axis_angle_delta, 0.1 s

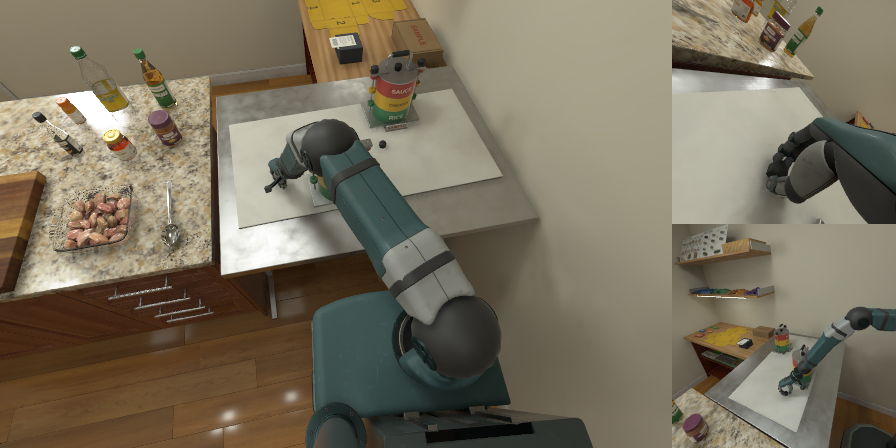R 655 313 35, 0 0 -100, 89 45 0, 18, tips 15 29 124, 24 62 125, 6 63 125. Base. Head -4 62. Camera 5 169 934, 46 -3 -88, -7 -100 0

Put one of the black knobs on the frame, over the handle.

position: -0.2 -0.5 4.4; rotation: 0.80 0.19 0.56 0.1; gripper: 0.3; thumb: 0.1 1.0 -0.3; index: -0.1 -0.5 -0.2; middle: 0.0 -0.6 -0.2
base: 0.0 0.0 0.0
